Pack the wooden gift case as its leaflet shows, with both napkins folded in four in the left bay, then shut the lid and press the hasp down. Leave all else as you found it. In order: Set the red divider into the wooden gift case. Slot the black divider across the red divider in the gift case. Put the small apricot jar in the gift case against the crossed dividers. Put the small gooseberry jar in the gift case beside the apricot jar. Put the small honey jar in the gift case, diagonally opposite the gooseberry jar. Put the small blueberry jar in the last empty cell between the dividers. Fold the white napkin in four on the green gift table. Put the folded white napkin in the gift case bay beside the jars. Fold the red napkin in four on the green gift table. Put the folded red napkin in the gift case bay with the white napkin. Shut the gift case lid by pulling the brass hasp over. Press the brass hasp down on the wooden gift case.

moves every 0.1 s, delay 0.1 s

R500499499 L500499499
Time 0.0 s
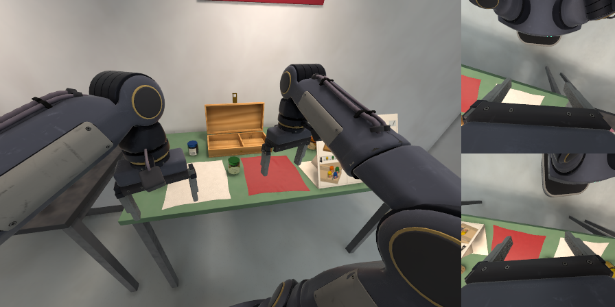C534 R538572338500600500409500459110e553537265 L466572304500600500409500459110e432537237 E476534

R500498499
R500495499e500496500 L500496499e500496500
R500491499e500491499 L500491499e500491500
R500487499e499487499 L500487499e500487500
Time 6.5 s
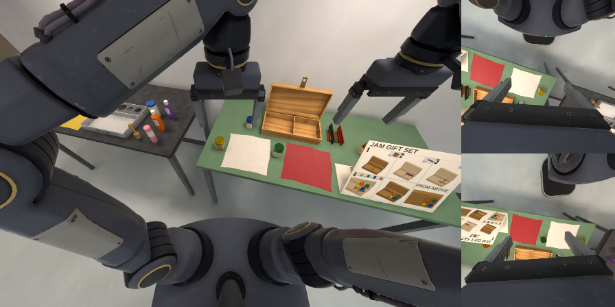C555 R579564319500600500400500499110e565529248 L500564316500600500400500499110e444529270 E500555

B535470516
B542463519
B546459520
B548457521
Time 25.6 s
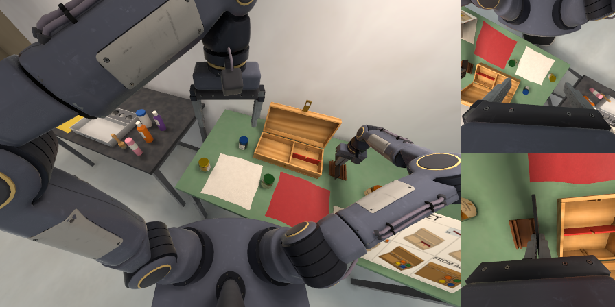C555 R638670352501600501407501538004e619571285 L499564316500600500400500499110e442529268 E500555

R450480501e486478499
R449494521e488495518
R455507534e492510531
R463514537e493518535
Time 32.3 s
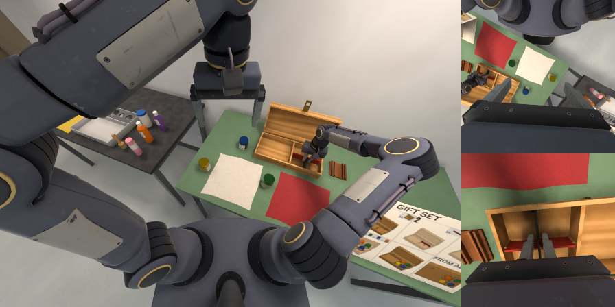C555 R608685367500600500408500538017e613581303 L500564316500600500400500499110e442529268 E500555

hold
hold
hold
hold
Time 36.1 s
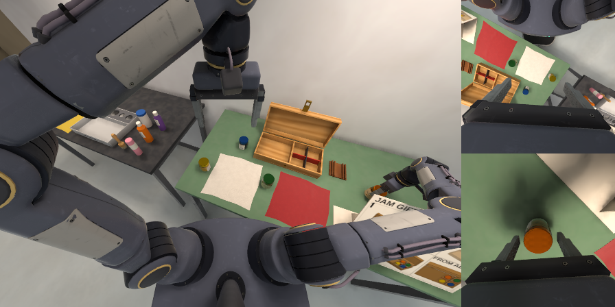C555 R683683321500600500408500461078e632594269 L499564316500600500400500499110e441529268 E500555

hold
R499499498500500500460
R499499499500500500460
R499499499500500500460
hold
R499499499500500500461
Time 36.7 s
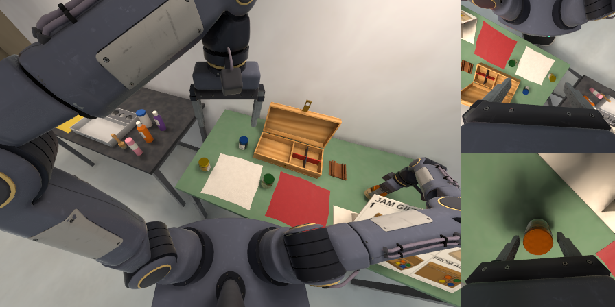C555 R683683321500600500408500461066e632594269 L499564316500600500400500499110e441529268 E500555

hold
hold
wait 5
R495489502
R489478507
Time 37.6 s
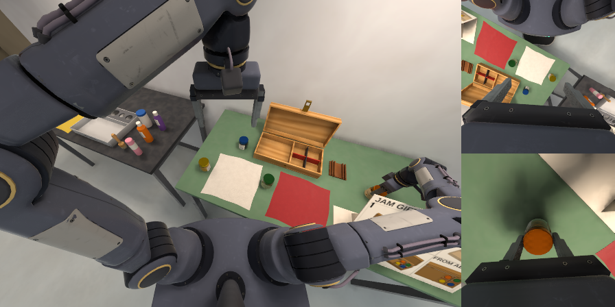C555 R682683321500600500408500461059e632593269 L499564316500600500400500499110e441529268 E500555

R478469516e494478499
R466468524
R460469529
R458470531
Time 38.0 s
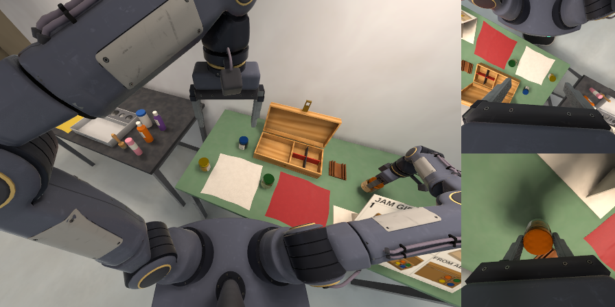C555 R670671330500600500408500461059e629583270 L499564316500600500400500499110e441529268 E500555

R457472531
R455474533
R455478534
R455482535e490492518
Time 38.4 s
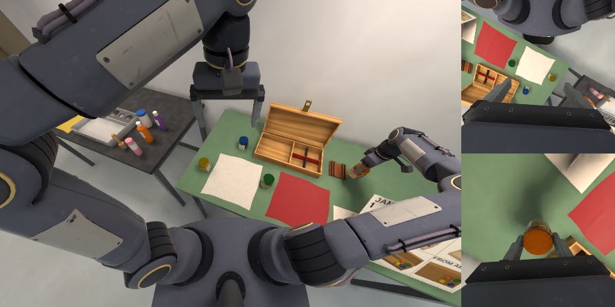C555 R652661344500600500408500461059e623574277 L499564316500600500400500499110e442529268 E500555

R455486535
R454490535
R455493536
R453494538501500500500
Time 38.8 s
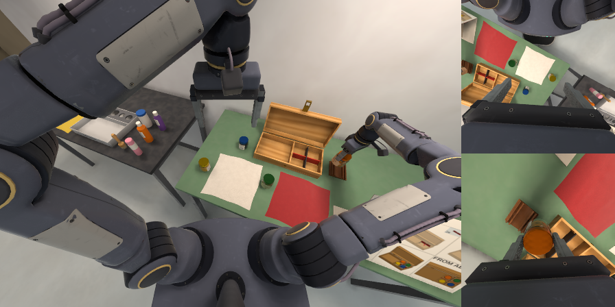C555 R634657359500600500408500461059e619573286 L499564316500600500400500499110e442529268 E500555

R455497538
R455500538e487512533
R458506538
R461511538
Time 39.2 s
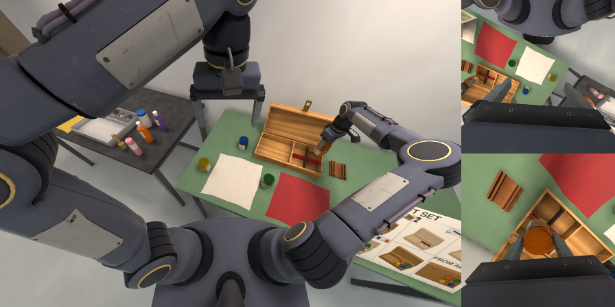C555 R616658375500600500408500461059e613577300 L499564316500600500400500499110e442529268 E500555

R467517533
R475520527
R485518516
R493513506
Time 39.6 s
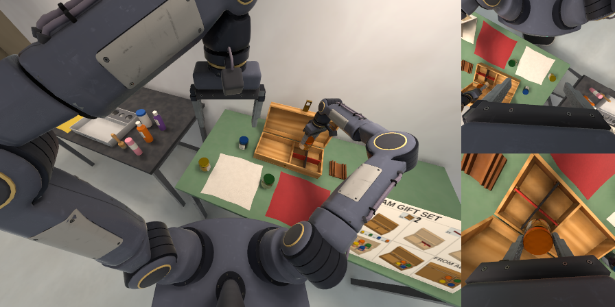C555 R605666386500600500408500461059e607585311 L500564316500600500400500499110e442529268 E500555

R498507501
hold
R499498499
hold
hold
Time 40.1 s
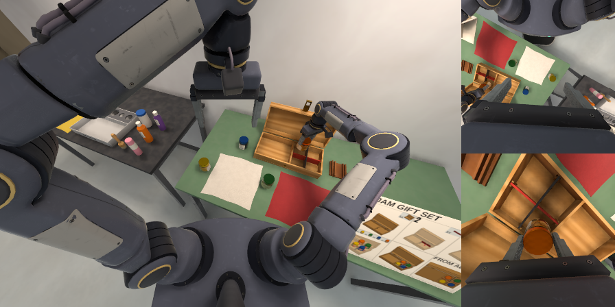C555 R605668387500600500408500461059e607586312 L499564316500600500400500499110e442529268 E500555

hold
R499509499
R499520498
R499525498
R500523498e503516504
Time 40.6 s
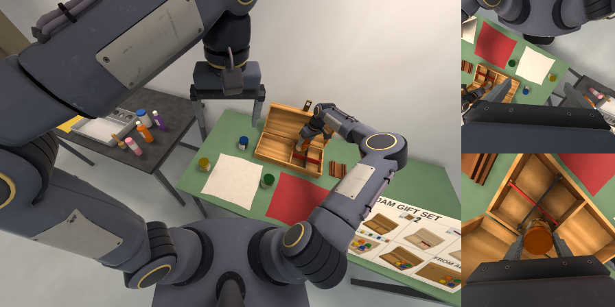C555 R605674387500600500408500461059e607589313 L500564316500600500400500499110e442529268 E500555

R499517499
R499511499500500500511
R499505499
hold
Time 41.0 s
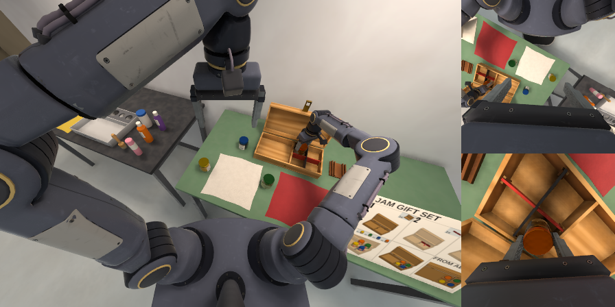C555 R605682387500600500408500461059e608594314 L499564316500600500400500499110e442529268 E500555

hold
hold
hold
hold
hold
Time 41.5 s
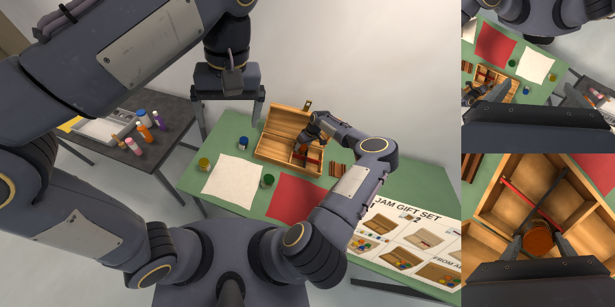C555 R605682387500600500408500461070e608594314 L500564316500600500400500499110e442529268 E500555

R498484498
R494470494500500500506
R483466482
R470474469500500500508
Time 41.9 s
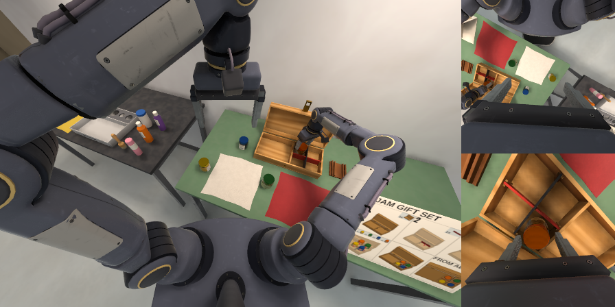C555 R602673384500600500408500461076e608586310 L499564316500600500400500499110e442529268 E500555

R461484462e503468478
R456491459e500472481
R454497458e497475485
R452499457e494477489
